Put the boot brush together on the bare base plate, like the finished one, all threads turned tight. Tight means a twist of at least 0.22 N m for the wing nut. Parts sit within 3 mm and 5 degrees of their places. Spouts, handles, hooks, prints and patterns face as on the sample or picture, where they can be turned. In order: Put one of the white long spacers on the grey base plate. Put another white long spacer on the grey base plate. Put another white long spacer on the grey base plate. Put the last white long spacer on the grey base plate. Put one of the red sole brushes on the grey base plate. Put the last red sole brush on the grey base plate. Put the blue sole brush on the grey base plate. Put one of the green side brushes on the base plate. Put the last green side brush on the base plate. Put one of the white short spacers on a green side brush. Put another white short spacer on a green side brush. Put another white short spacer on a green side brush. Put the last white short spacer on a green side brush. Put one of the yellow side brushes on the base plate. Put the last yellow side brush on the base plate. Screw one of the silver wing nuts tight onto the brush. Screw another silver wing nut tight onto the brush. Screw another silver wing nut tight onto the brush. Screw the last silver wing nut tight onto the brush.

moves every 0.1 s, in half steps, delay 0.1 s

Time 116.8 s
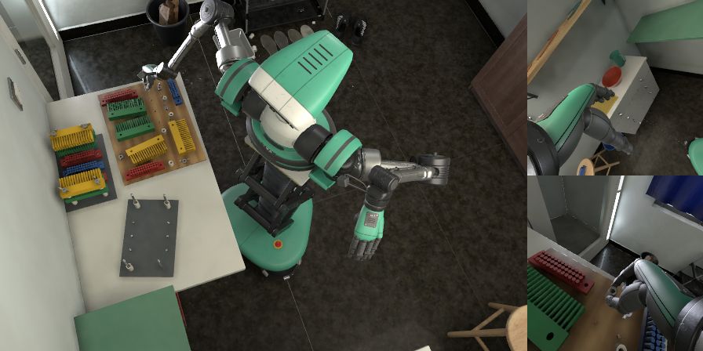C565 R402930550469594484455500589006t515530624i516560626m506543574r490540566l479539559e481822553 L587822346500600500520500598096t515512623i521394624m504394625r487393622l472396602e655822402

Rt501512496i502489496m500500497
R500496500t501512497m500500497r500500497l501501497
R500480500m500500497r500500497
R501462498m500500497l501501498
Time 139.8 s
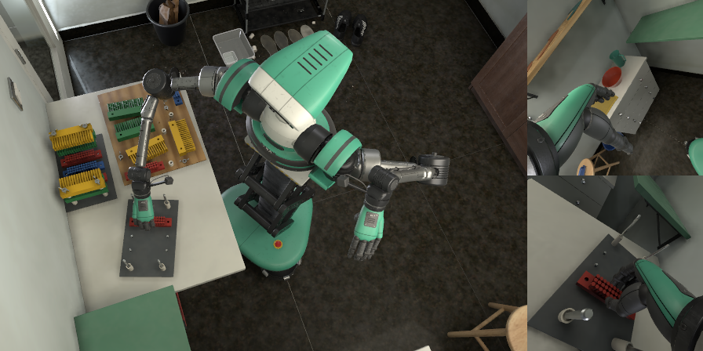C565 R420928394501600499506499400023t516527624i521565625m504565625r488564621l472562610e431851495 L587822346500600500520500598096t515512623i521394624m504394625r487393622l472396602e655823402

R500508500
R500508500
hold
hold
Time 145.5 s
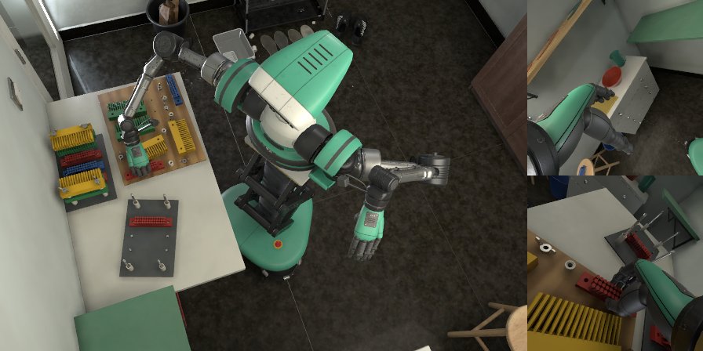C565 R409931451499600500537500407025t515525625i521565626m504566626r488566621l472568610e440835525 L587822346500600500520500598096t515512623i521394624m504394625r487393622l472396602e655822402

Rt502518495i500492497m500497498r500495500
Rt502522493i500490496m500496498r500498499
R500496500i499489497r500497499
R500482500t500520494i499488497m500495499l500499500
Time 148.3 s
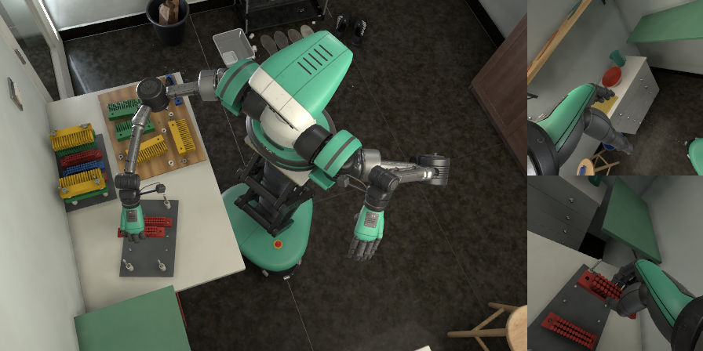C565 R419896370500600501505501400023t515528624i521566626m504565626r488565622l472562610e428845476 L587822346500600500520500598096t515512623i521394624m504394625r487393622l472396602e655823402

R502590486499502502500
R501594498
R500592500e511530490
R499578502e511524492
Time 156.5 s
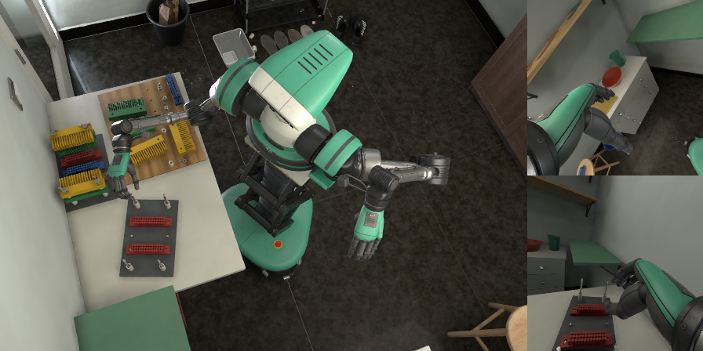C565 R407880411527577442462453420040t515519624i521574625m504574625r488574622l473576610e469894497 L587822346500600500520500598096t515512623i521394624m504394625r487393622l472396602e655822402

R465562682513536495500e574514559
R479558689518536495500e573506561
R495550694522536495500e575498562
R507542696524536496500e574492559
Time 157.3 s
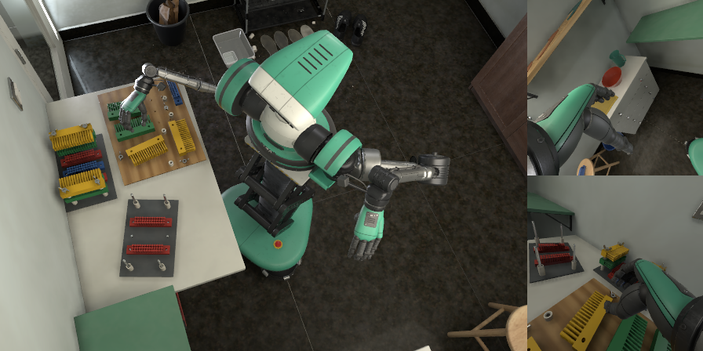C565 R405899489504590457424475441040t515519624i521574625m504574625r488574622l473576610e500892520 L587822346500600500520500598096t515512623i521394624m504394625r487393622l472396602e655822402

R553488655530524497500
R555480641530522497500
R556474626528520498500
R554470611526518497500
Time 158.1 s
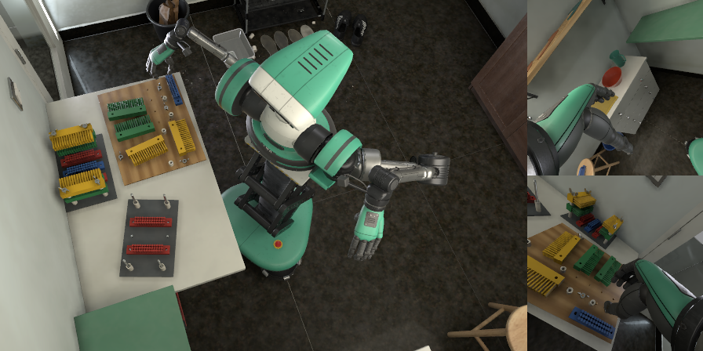C565 R426890541499600492408496460040t515519624i521574625m504574625r488574622l473576610e518880531 L587822346500600500520500598096t515512623i521394624m504394625r487393622l472396602e655822402

R525480536512506499500
R516486523508504497500
R507492512
hold
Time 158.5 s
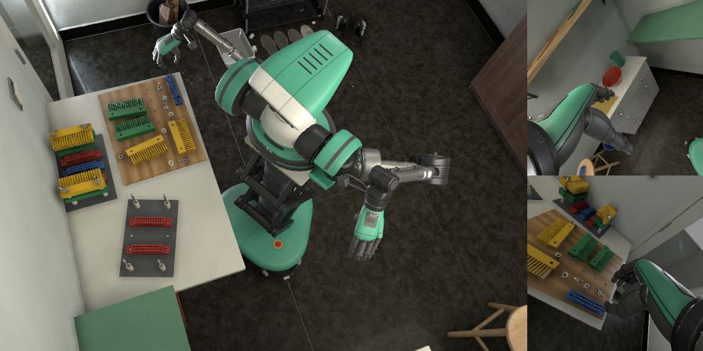C565 R431887548500600500407500464040t515519624i521574625m504574625r488574622l473576610e520878532 L587822346500600500520500598096t515512623i521394624m504394625r487393622l472396602e655822402

hold
hold
R500518500502500501500
R498538499
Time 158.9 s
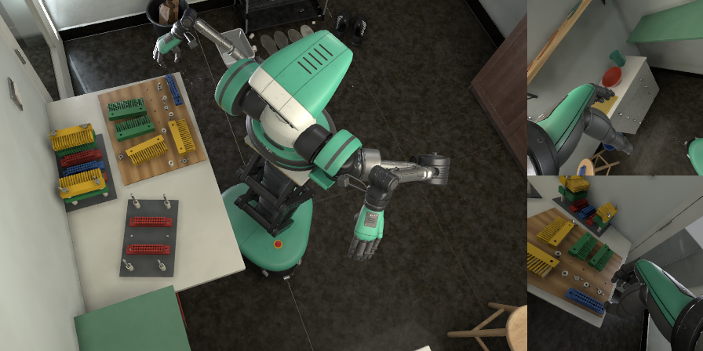C565 R431888548500600500407500464040t515519624i521574625m504574625r488574622l473576610e520878532 L587822346500600500520500598096t515512623i521394624m504394625r487393622l472396602e655822402

R496562498
R497578496
R499588497499500502500
R500592496
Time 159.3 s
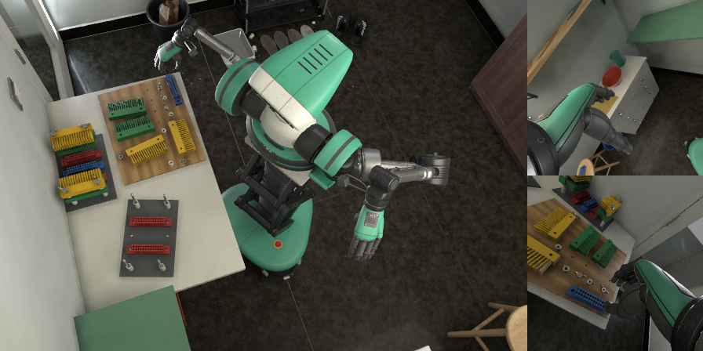C565 R430902548500600500407500464040t515519624i521574625m504574625r488574622l473576610e523883526 L587822346500600500520500598096t515512623i521394624m504394625r487393622l472396602e655822402

R500590496
R500584496502498501500
R500568496
R499548497
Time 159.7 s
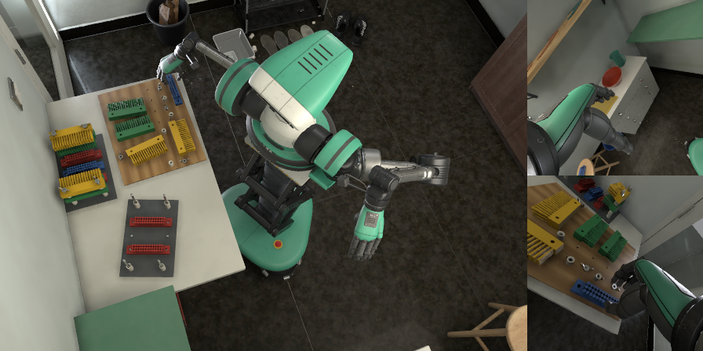C565 R430920547499600500407499463040t515519624i521574625m504574625r488574622l473576610e524886520 L587822346500600500520500598096t515512623i521394624m504394625r487393622l472396602e655822402

R500524500
R500508500
hold
hold
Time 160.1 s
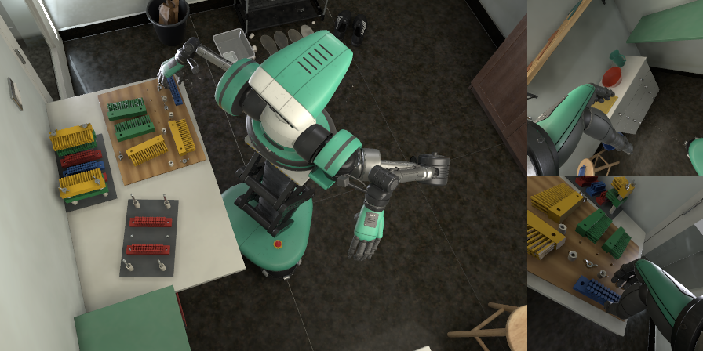C565 R430923547499600501407499463040t515519624i521574625m504574625r488574622l473576610e524887519 L587822346500600500520500598096t515512623i521394624m504394625r487393622l472396602e655822402

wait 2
R500510500498500499500
R501522503
R501528503
R502528501
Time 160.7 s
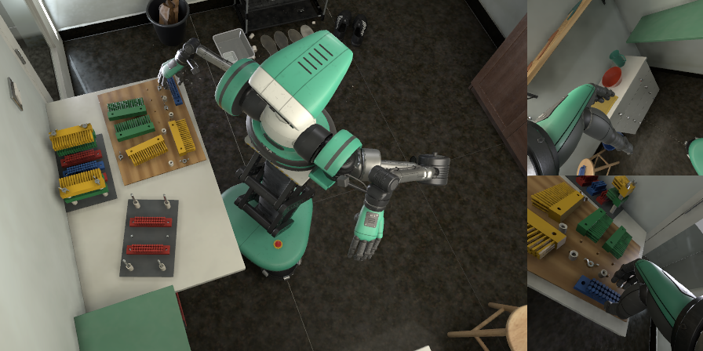C565 R430926547499600500407499463040t515519624i521574625m504574625r488574622l473576610e524887519 L587822346500600500520500598096t515512623i521394624m504394625r487393622l472396602e655822402

R500524500
R500518500
R500510500
hold
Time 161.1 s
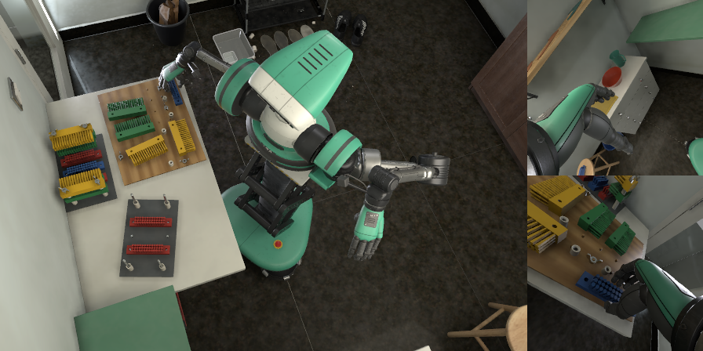C565 R430930547499600500407499463040t515519624i521574625m504574625r488574622l473576610e524888518 L587822346500600500520500598096t515512623i521394624m504394625r487393622l472396602e655822402

hold
hold
Rt500506500i500495500m500495500r500495500l500497500
hold
Rt500506500i500495500m500495500r500495500
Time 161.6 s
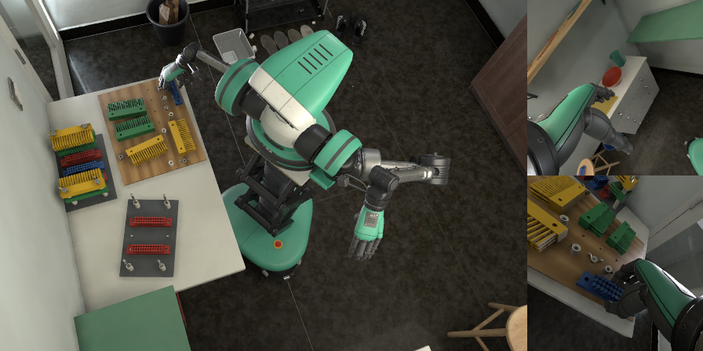C565 R430930547499600500407499463032t515524625i521570625m504570625r488571622l473574610e524888518 L587822346500600500520500598096t515512623i521394624m504394625r487393622l472396602e655822402

Rt500505500i500495500m500495500r500495500l500497500
Rt500504500i500495500m500495500r500495500l500497500
Rt500499500i500495500m500499500r500495500l500496500
Rt500505498i500499499m500499499r500495500l500493500
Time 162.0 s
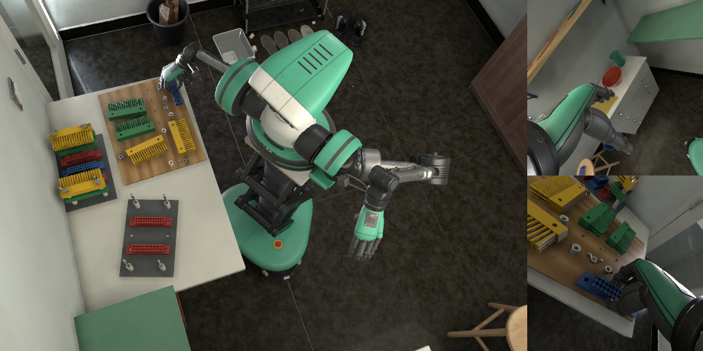C565 R430930547499600500407499463026t515525625i521566626m504566626r487565622l473570610e524888518 L587822346500600500520500598096t515512623i521394624m504394625r487393622l472396602e655822402

Rt501514496i500496498m500498498r500498499l500493500
Rt502522494i500493498m500495498r500498499
Rt501521494i500490497r500497499
R498490499t500519494r500497499
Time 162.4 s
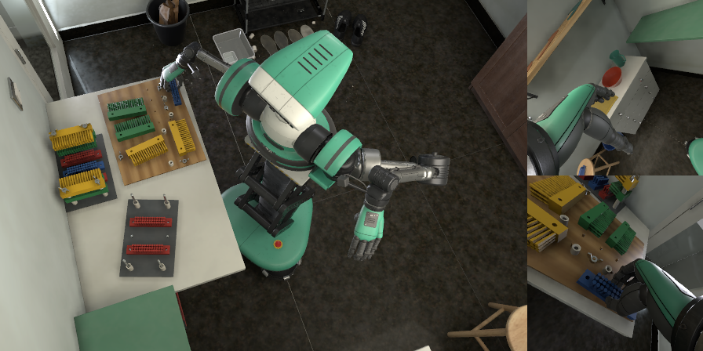C565 R430930547499600500407499463023t516529624i521567625m504566625r487565622l473564610e524888518 L587822346500600500520500598096t515512623i521394624m504394625r487393622l472396602e655822402

R498472499m500494498
R495458491500498500500r501497499
R491456476500494500500
R481464451500488500500
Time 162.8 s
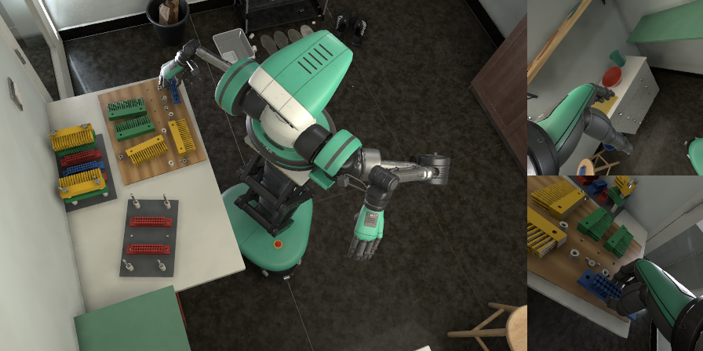C565 R429924545499600500408499462023t516529624i521567625m504566625r488565622l473564610e524887519 L587822346500600500520500598096t515512623i521394624m504394625r487393622l472396602e655822402

R471472429500484500500
R463476410500480500500
R460474402500478500500
R460474397500478500500e463514498
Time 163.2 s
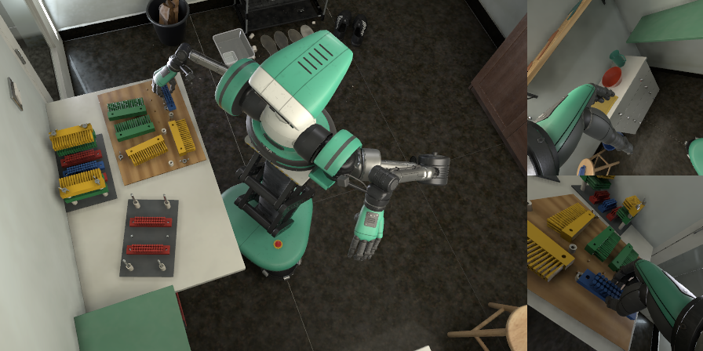C565 R422918528499600500414499450023t516529624i521567625m504566625r488565622l473564610e520888520 L587822346500600500520500598096t515512623i521394624m504394625r487393622l472396602e655822402

R458474396498478499500t499518494e457514497
R458474396498478499500
R461472395499478502500
R465474395499478502500
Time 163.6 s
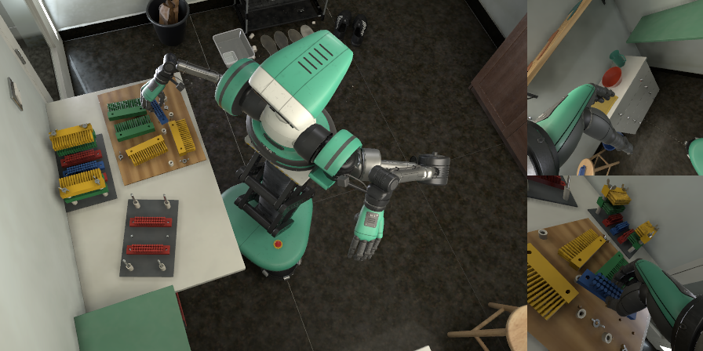C565 R414913507499600500423499437023t516528624i521567625m504566625r488565622l473564610e511890520 L587822346500600500520500598096t515512623i521394624m504394625r487393622l472396602e655822402

R471474393500476500500
R475472393500476500500
R480472391500476500500
R485472391497478501500
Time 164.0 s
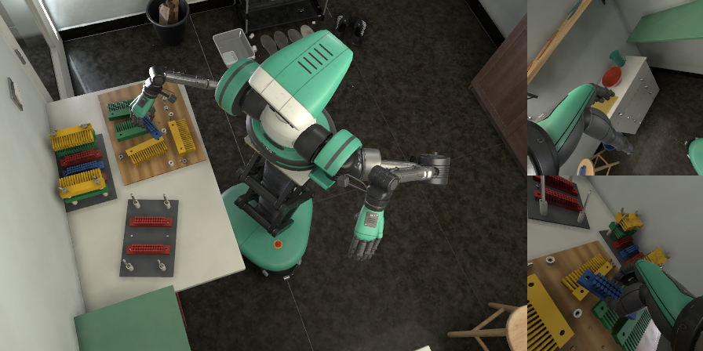C565 R409907485499600501434500425023t516528624i521567625m504566625r488565622l473564610e499891520 L587822346500600500520500598096t515512623i521394624m504394625r487393622l472396602e655822402

R489472391497478501500
R495472389498476499500
R499472389500476500500t498518494
R505474390500476500500e438502471
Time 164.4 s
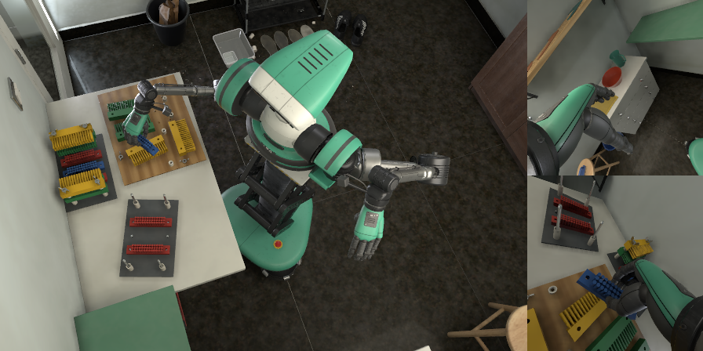C565 R407902462499600501448500415023t516528624i521566625m504566625r488565622l473564610e485891518 L587822346500600500520500598096t515512623i521394624m504394625r487393622l472396602e655822402

R510474390499476502500
R514472390497478501500
R518472391498478499500
R520472392498478499500
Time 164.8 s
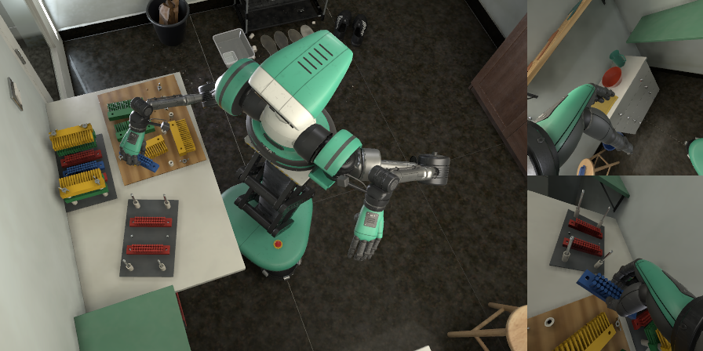C565 R410897440499600501462500407023t515528624i521566625m504566625r488565622l473564610e472891510 L587822346500600500520500598096t515512623i521394624m504394625r487393622l472396602e655822402

R522474393498476499500
R522474391497476501500
R521474390497478501500
R521472390498478499500e452488420
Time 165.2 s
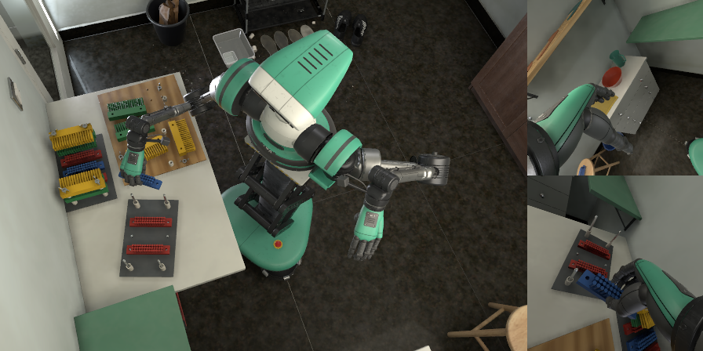C565 R414891418499600501478500403023t515528624i521566625m504566625r488565622l473564610e460888499 L587822346500600500520500598096t515512623i521394624m504394625r487393622l472396602e655822402

R521472390498476499500e457486413
R522474389498476499500e465482410
R521476390497478501500e471478411
R521488399497480501500e483482419
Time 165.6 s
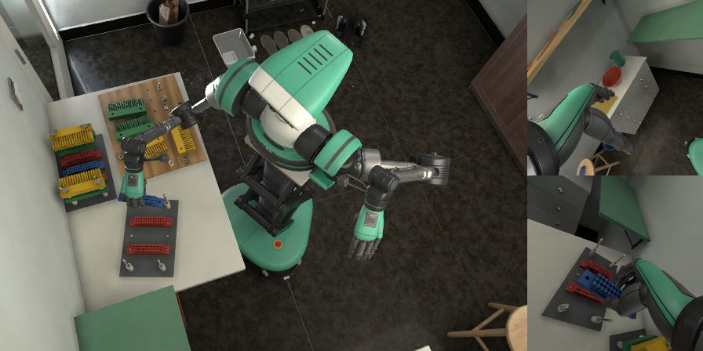C565 R418886396499600501494501400023t515528624i521566625m504566625r488565622l473564610e451884481 L587822346500600500520500598096t515512623i521394624m504394625r487393622l472396602e655822402

R519510414497482501500
R513540435498486499500
R508566460498492499500
R505586480498496499500
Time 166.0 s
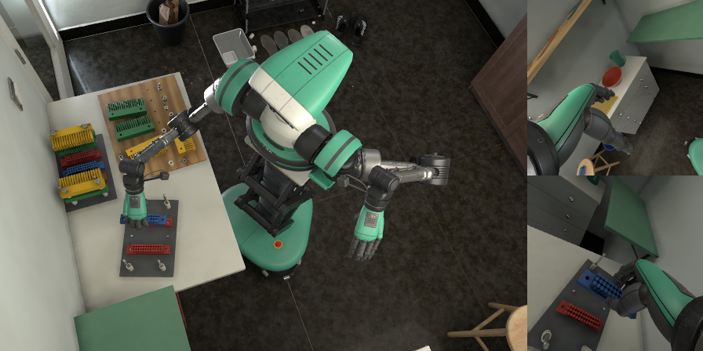C565 R421893382499600501504501400023t515528624i521566625m504566625r488565622l473564610e452883471 L587822346500600500520500598096t515512623i521394624m504394625r487393622l472396602e655822402

R502594492
R501594498
R502592501
R501582503
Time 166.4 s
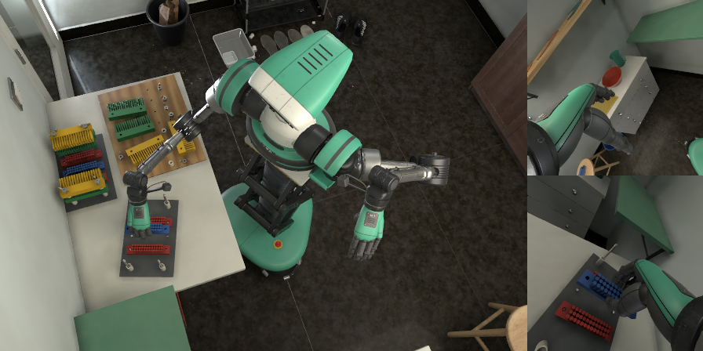C565 R421912380500600500504500400023t515528624i521566625m504566625r488565622l473564610e456888474 L587822346500600500520500598096t515512623i521394624m504394625r487393622l472396602e655822402

R499566502
R497546501
R500528500
R500512500
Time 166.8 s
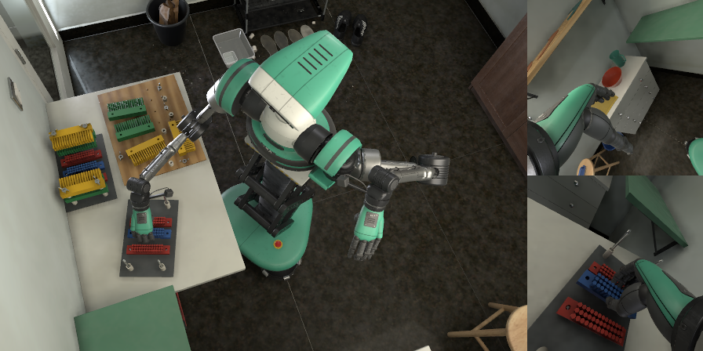C565 R420923380500600500504500400023t515528624i521566625m504566625r488565622l473564610e459889475 L587822346500600500520500598096t515512623i521394624m504394625r487393622l472396602e655822402

R500504500
hold
hold
R497504501499498502500
R495512502498498504500
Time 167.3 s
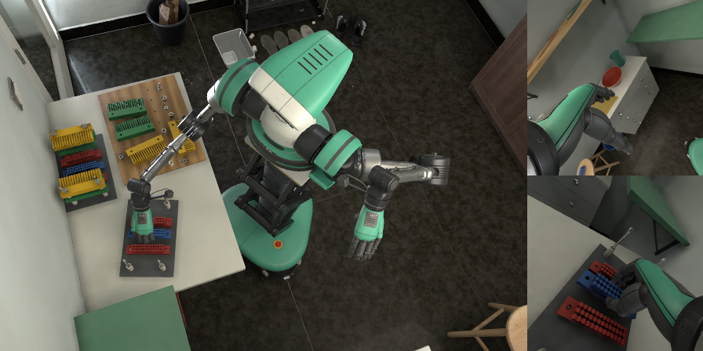C565 R420924380499600500505500400023t515528624i521566625m504566625r488565622l473564610e459890475 L587822346500600500520500598096t515512623i521394624m504394625r487393622l472396602e655822402

R495516502
R497516501
R500516500
R500516500t500518495
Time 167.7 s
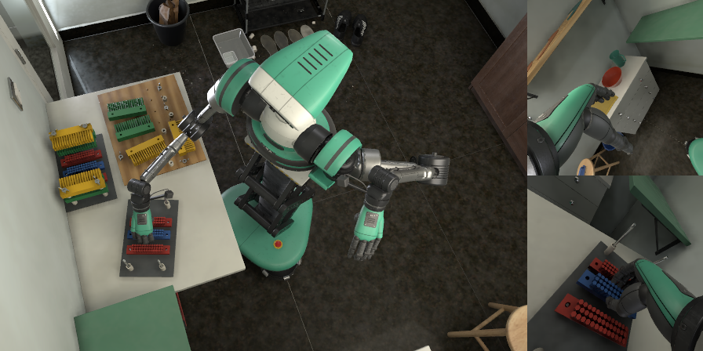C565 R419927381498600499505499400023t515528624i521566625m504566625r488565622l473564610e460890476 L587822346500600500520500598096t515512623i521394624m504394625r487393622l472396602e655822402

hold
hold
hold
R500504500
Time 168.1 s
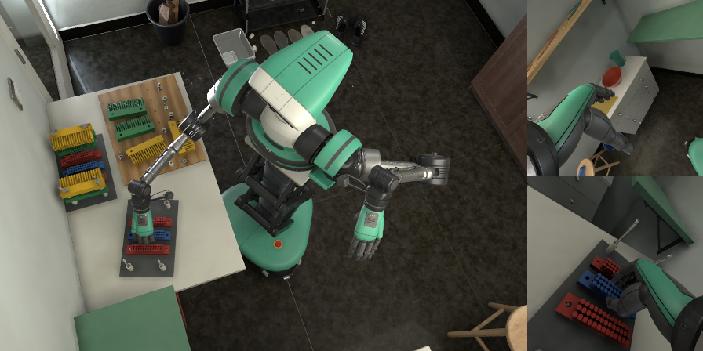C565 R419929380498600499505499400023t515528624i521566625m504566625r488565622l473564610e460890476 L587822346500600500520500598096t515512623i521394624m504394625r487393622l472396602e655822402

R500508500
R500510500
R500508500
R500506500
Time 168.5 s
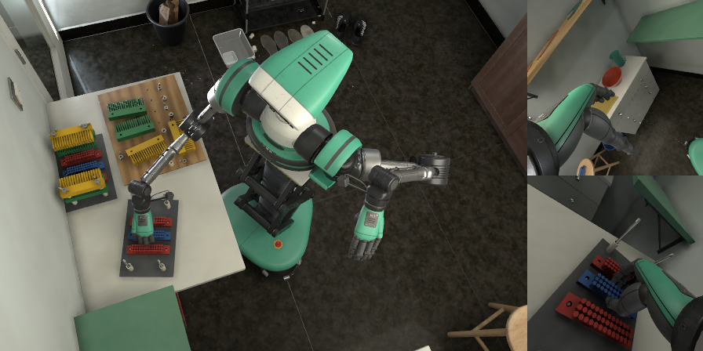C565 R419930381498600499505499400023t515528624i521566625m504565625r488565622l473564610e460890476 L587822346500600500520500598096t515512623i521394624m504394625r487393622l472396602e655822402

hold
R500504500
hold
Rt500514497i499493499m500496499
Rt500505499i500498500m500499500r500499500
Rt500499500i500501500m500501500r500501500l500501500
Rt500499500m500502500r500502500l500502500
Rt500499500i500502500m500503500r500502500l500503500
Rt500498500i500503500m500504500r500503500l500503500
Rt500494500i500506500m500508500r500507500l500507500
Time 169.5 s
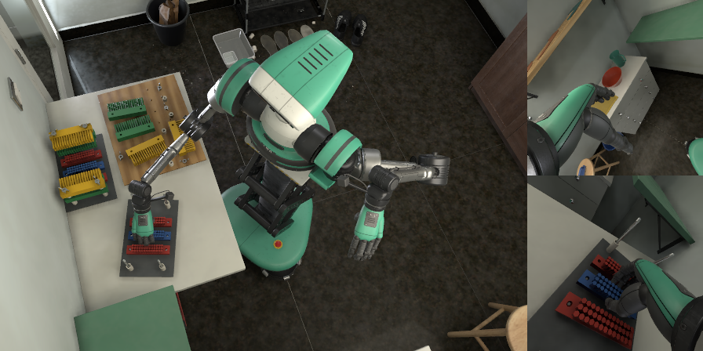C565 R419930381498600498505499400027t515525624i521569625m504566624r488567622l473566610e460890476 L587822347500600500520500598096t515512623i521394624m504394625r487393622l472396602e655822402

Rm500510501r500507500l500510500
Ri500503500m500511501
Rm500511502
Rm500512502
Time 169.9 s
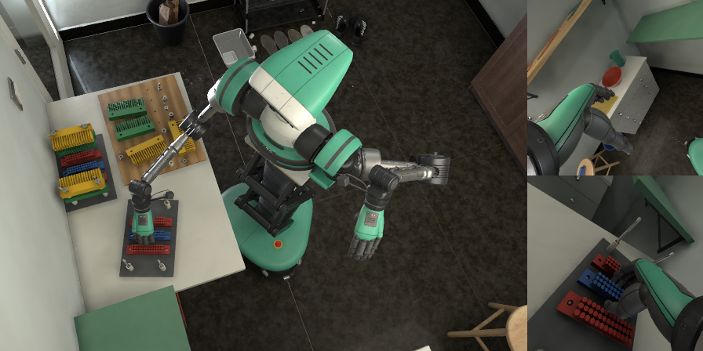C565 R419930381498600498505499400035t515521624i521573625m504568624r488574622l473576610e460890476 L587822347500600500520500598096t515512623i521394624m504394625r487393622l472396602e655822402

Rm499513502
R500500496m499514502
R500486496t500498500m499514502
R501468494t500497500m499515502
R501456494
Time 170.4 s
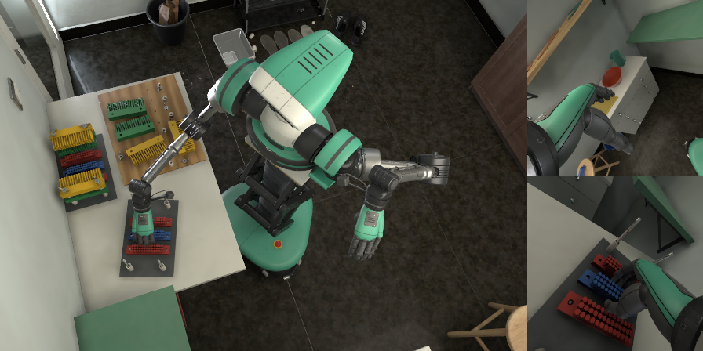C565 R419929381498600499505499400039t515520624i521573625m504574625r488574622l473576610e460890476 L587822347500600500520500598096t515512623i521394624m504394625r487393622l472396602e655822402

R499460497t500499500m500501500
R500474500t500501500m501492499
R499488502t500501500m501491499
hold
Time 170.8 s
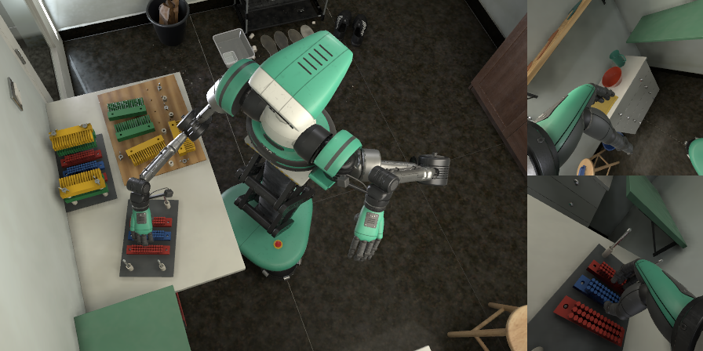C565 R420922380498600499505499400041t515519624i521573625m504578625r488574622l473576610e458889476 L587822346500600500520500598096t515512623i521394624m504394625r487393622l472396602e655822402

hold
R500482500t500496500i500504500m500503500r500504500l500504499
R500462500t500491500i500510500m500509500r500509500l500509500
R500438500t500486500i500514500m500514500r500514500l500511500
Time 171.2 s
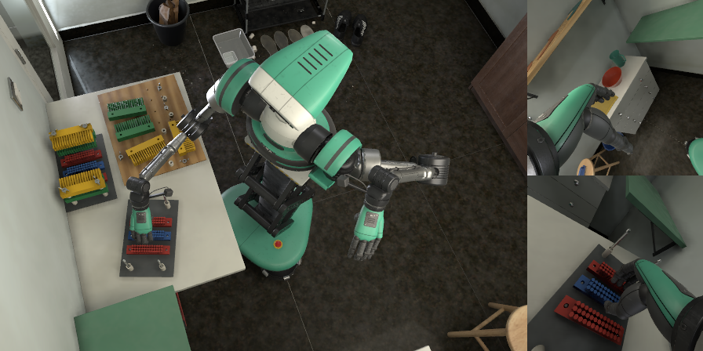C565 R420920381498600499505499400043t515518624i521576625m504576625r488577622l473579609e457889476 L587822346500600500520500598096t515512623i521394624m504394625r487393622l472396602e655822402

R500424500t500483500i500516500m500516500r500516500l500512498e488488488
R499412502t500487500i500512500m500512500r500513500l501508498
R498412508500498500500i500507500l500507498
R493424528l500504498
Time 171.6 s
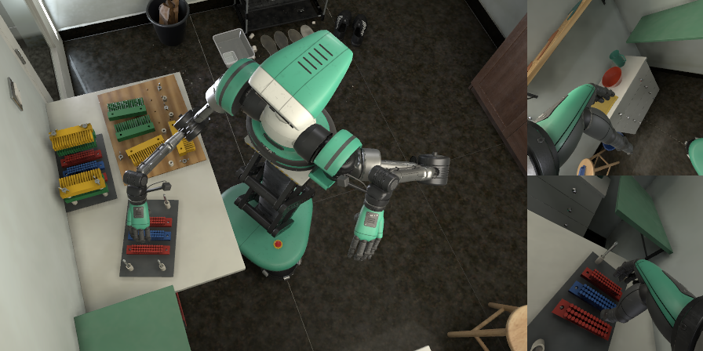C565 R420904381498600499505499400079t515500624i521594625m504594625r487595622l473593608e454885474 L587822346500600500520500598096t515512623i521394624m504394625r487393622l472396602e655822402

R490440549500496500500l500502499
R484468572500494500500
R479492592501492498500l499503499
R476512602501492498500
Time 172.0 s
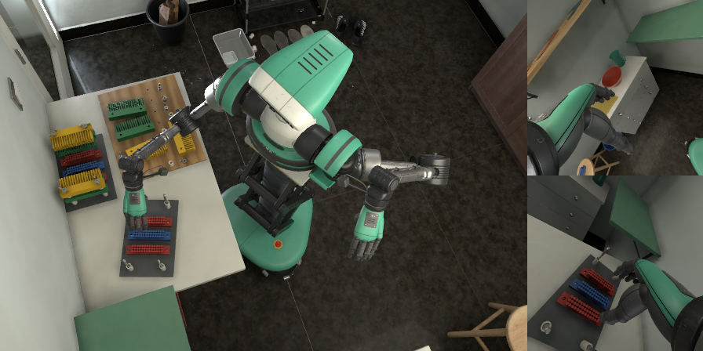C565 R417894392497600499509499400082t515498624i521595625m504595625r487596622l473594607e452884483 L587822346500600500520500598096t515512623i521394624m504394625r487393622l472396602e655822402

R475518605501492498500
R475522605503492499500e517504572
R475522605503492499500e521502567
R477522606503492499500e522500566
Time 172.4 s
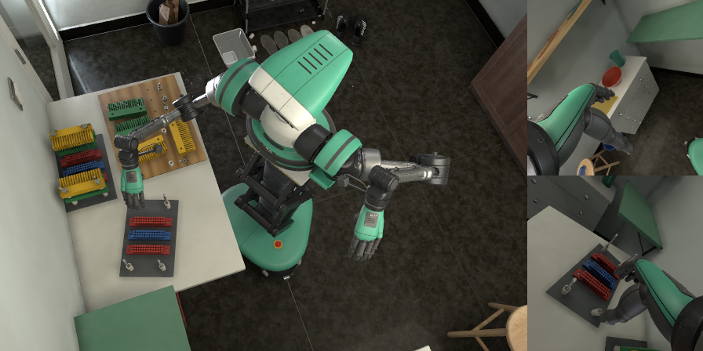C565 R413897414498600499515499401082t515498624i521595625m504595625r487596622l472596607e455885498 L587822346500600500520500598096t515512623i521394624m504394625r487393622l472396602e655822402

R475520605502492501500
R475522605502492501500
R475522605501492498500
R477522606501490498500
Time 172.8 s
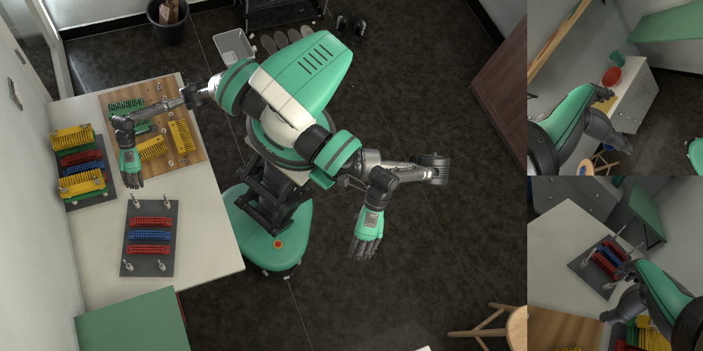C565 R408902435497600499520500402082t515498624i521595625m504595625r487596622l472596607e460884511 L587822346500600500520500598096t515512623i521394624m504394625r487393622l472396602e655822402

R477522606503490499500
R475522605503492499500
R475522605503492499500
R475520605502492501500
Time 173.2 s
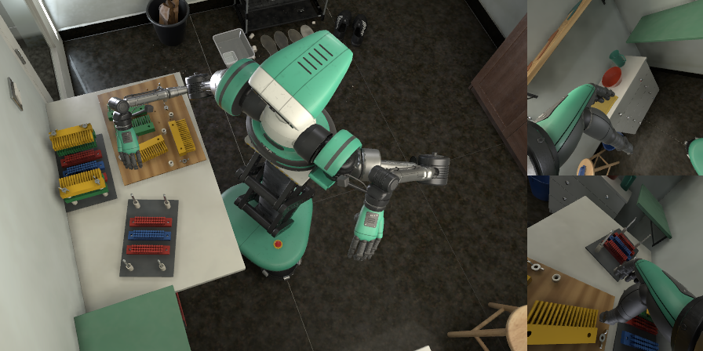C565 R403906457498600499527500404082t515498624i521595625m504595625r487596622l472596607e464882519 L587822346500600500520500598096t515512623i521394624m504394625r487393622l472396602e655822402

R475520605502492501500
R477522606501492498500e502470538
R475522605503492499500e497466539
R476522603502492501500e493470528
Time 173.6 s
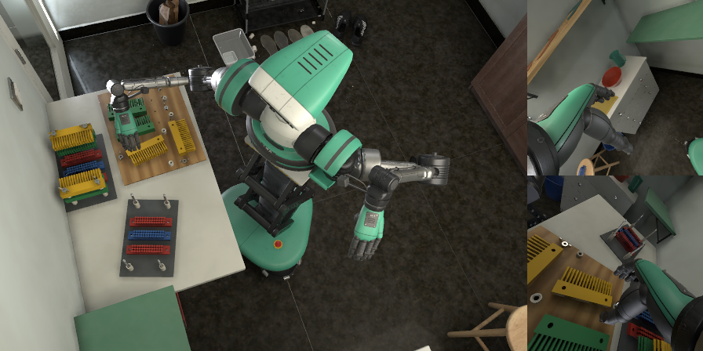C565 R398910479498600499533500405082t515498624i521595625m504595625r487596622l472596606e465877526 L587822346500600500520500598096t515512623i521394624m504394625r487393622l472396602e655822402

R476526597502492501500e491468524
R481538577e491468524
R488550554503496499500e491480514
R493552528e494496499
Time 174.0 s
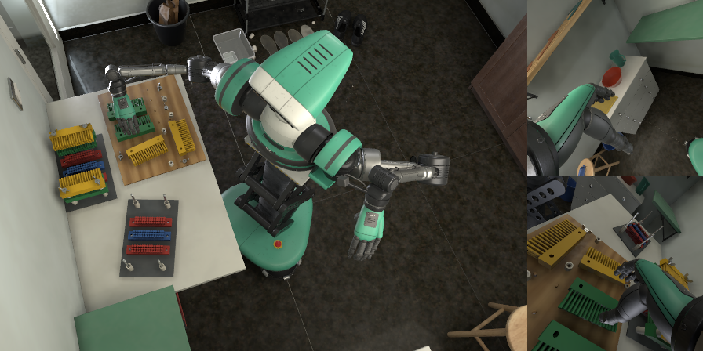C565 R394917497498600500537500407082t515498624i521595625m504595625r487596622l472596606e463871530 L587822346500600500520500598096t515512623i521394624m504394625r487393622l472396602e655823402

R495542511
R499524502
hold
hold
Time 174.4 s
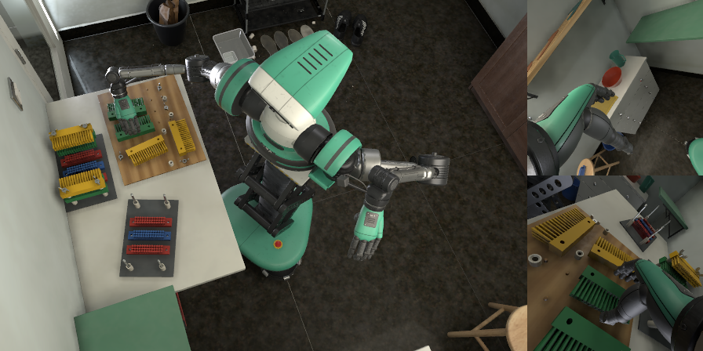C565 R393925499499600500538501407082t515498624i521595625m504595625r487596622l472596606e463872529 L587822346500600500520500598096t515512623i521394624m504394625r487393622l472396602e655822402

hold
hold
R501512498
R501526498
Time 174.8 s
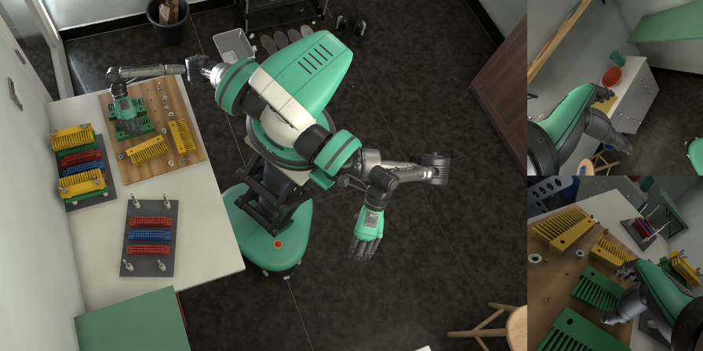C565 R393925499499600500538501407082t515498624i521595625m504595625r487596622l472596606e463872529 L587822346500600500520500598096t515512623i521394624m504394625r487393622l472396602e655822402

R501534498
R500534500
R500530500
R500522500
